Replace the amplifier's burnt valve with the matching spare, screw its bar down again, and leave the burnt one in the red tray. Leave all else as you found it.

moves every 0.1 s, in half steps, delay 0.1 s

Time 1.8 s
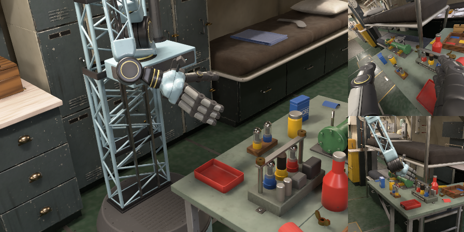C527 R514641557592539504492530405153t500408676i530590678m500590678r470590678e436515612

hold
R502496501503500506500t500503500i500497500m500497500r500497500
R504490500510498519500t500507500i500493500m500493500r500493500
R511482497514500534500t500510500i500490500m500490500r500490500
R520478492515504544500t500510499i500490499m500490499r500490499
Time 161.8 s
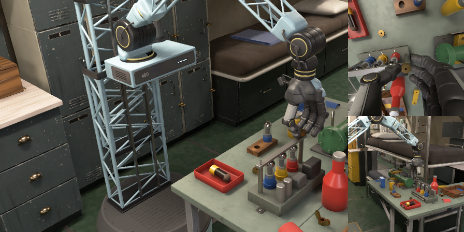C527 R580669539500600500595500533021t500477675i530521677m500522677r470520677e513541613

R502500501500600500500i500499500r500499500
R504500502500600500500
R503500504500600500500e532506533
R504500502501598498500
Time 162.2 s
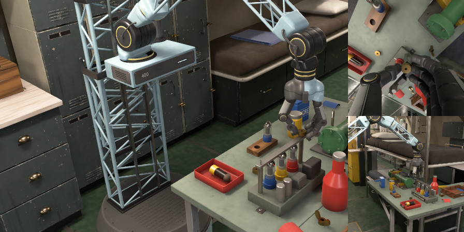C527 R580669539500600500593500464021t500477675i530520677m500521677r470519677e519542618

R504500502500598500500m500495499
R500500500500600500500
R500500500500600500500
R500498500500600500500e532510530
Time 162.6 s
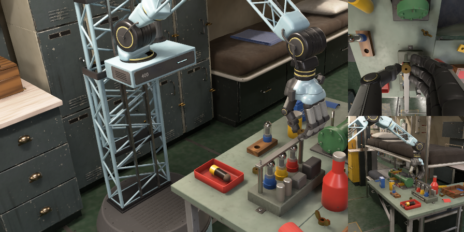C527 R580669539500600500555500416021t500477675i530520677m500521678r470519677e524543622

R500500500500598500500
R502500501500598500500
R500500500500600500500
R500500500500598500500
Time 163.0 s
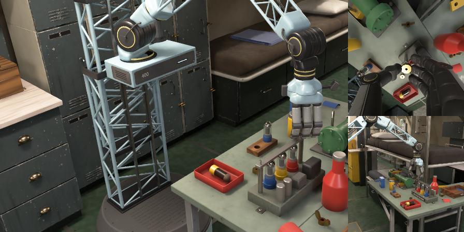C527 R580669539500600500488500401021t500478675i530520677m500522678r470519677e530545628

R499500502500596500500e531520528
R497500501500596500500
R497500501502596501500i500499500m500494498
R497500501503596499500
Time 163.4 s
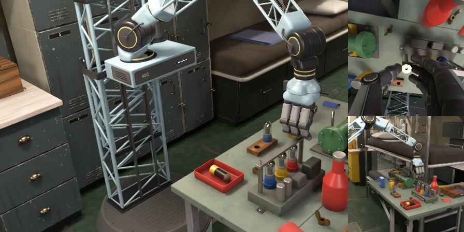C527 R580669539500600500421500438021t500478675i530520677m500522678r470519677e537550634

R498500499500594500500
R497500501500594500500e528524524
R499500502500596500500
R497500501502596501500
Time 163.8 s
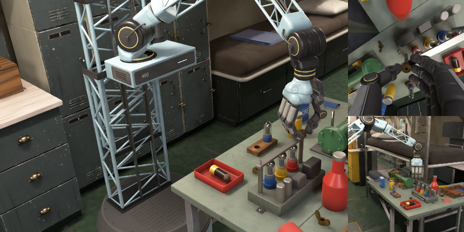C527 R580669539500600500400500501021t500478675i530519677m500522678r470519677e542555639

R497500501502596501500
R497500501500594500500
R497500501500592500500e524526519
R497500501500586500500
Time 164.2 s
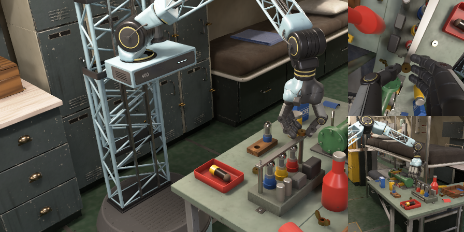C527 R580669539500600500418500557021t500477675i530519677m500522678r470519677e545558641

R499500502502556501500
hold
R497500501m500495499
hold
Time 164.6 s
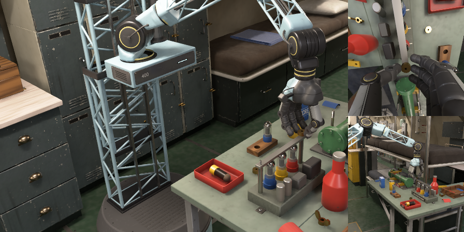C527 R580669539500600500448500585021t500477675i530519677m500521678r470519677e548562643

Rt500505499m500496499
R497500501500496500500t500502500m500499500
R497498501500488500500t500499500m500501500
R499496502500458500500i500501500r500501500
R499496502500426500500t500499499i500502500m500501499r500502500
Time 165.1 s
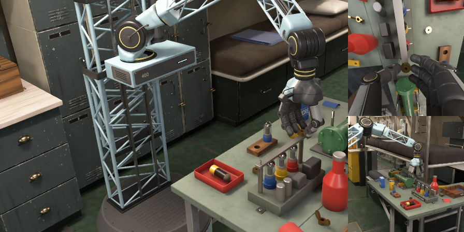C527 R580669539500600500443500582024t500475676i530519677m500522678r470519677e547561643

R499496502500408500500m500502499e480474487
R500498500498404499500t500498499i500504500m500503500r500504500
R500500500498406499500i500503500r500503500
R498498499500406500500t500499500
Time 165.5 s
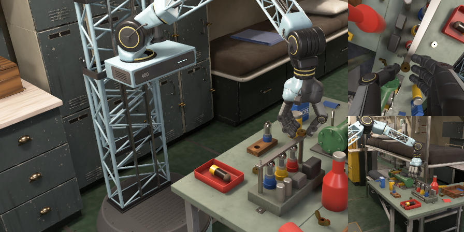C527 R580668539500600500405500531028t500474675i530522677m500524677r470522677e543555639

R498498499500406500500t500499501i500502501m500502501r500502501
R501498498500406500500t500499501i500503501r500503501e477480483
R501500503498404499500t500499501m500501500
R500500500498402499500
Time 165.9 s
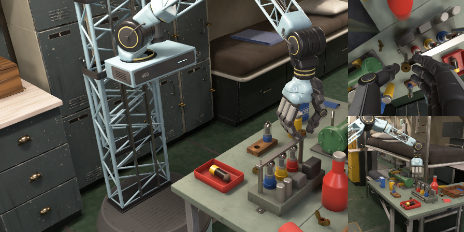C527 R580668539500600500406500466031t500472676i530525677m500526678r470525678e538551635

R500498500500402500500
R498498499500404500500
R502498501500404500500
R500500500500402500500e475486478
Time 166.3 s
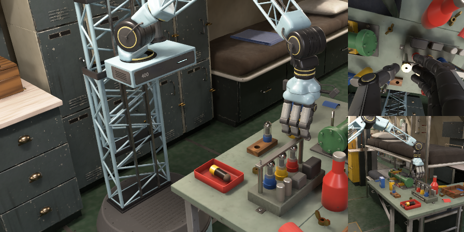C527 R580668539500600500450500413031t500472676i530525678m500526678r470526678e532546630

R500500500500402500500i500501500
R500500500498402499500
R498498499498404499500
R500500500500404500500
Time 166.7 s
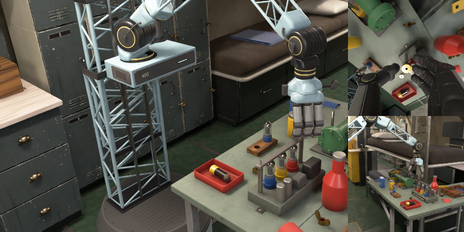C527 R581668539500600500517500402031t500472676i530526678m500526678r470526678e526543625

R503500499500404500500
R503500499500402500500
R498498499500402500500e475494478
R498500499500402500500
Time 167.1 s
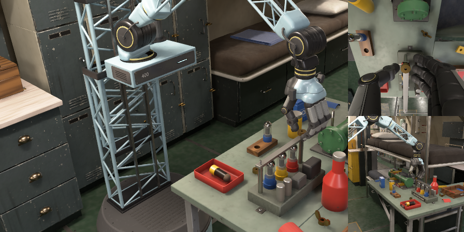C527 R581668539500600500576500435031t500472676i530526678m500526678r470526678e521542620

R499500502500402500500
R500498500500400500500
R500498500500398500500
R500500500500398500500
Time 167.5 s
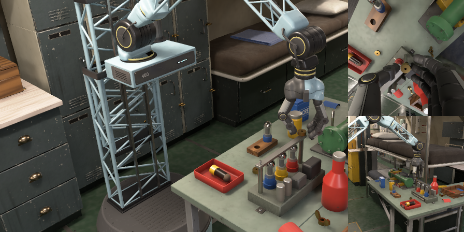C527 R581668539500600500600500501031t500472676i530526678m500526678r470526678e515541614

R500500500500398500500
R498500499500398500500
R498500499500398500500
R497500501500400500500
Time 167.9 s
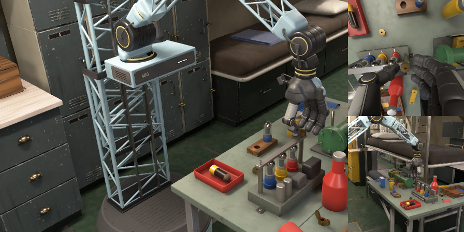C527 R581668539500600500574500567031t500472676i530526678m500526678r470526678e509541608

R497500501500400500500
R497502501500398500500e474502477
R500504500500400500500
R500504500500432500500
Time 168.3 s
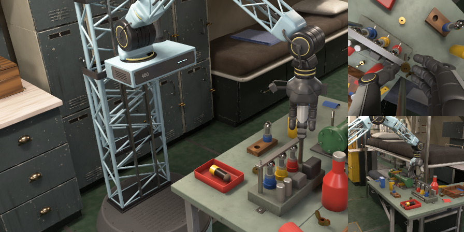C527 R580668539499600500520500598031t500472676i530526678m500526678r470526678e504541604

R498502499500470500500
hold
hold
R500500500500504500500t500502500m500499500
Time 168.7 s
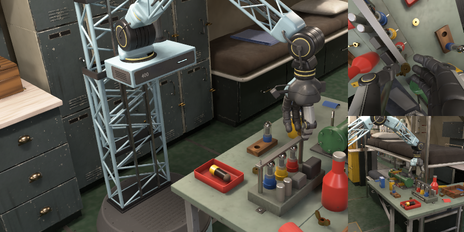C527 R580669539499600500489500599031t500472676i530526678m500526678r470526678e502542602

R500500500500506500500t500505500i500497500m500496500r500496500
R499500502500506500500t500505500i500496500m500495500
R499500502500512500500r500496500
R500500500501544498500t500501499i500500501m500501500r500501500
